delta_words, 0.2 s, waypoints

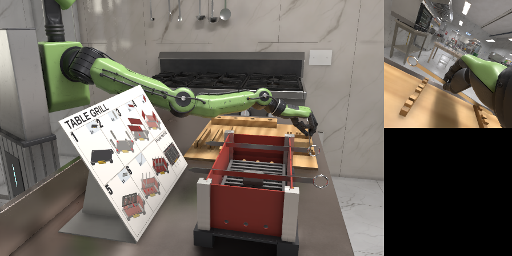R 422 393 1180, 44 90 5, 88 -42 -23, 0, tips 15 40 124, 23 54 125, 6 52 126, -10 40 63. Base. Camera 1318, -1 30 95, 100 2 0

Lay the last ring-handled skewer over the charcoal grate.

R up 26t501512496i499496499m500493497r500500500 B500500500
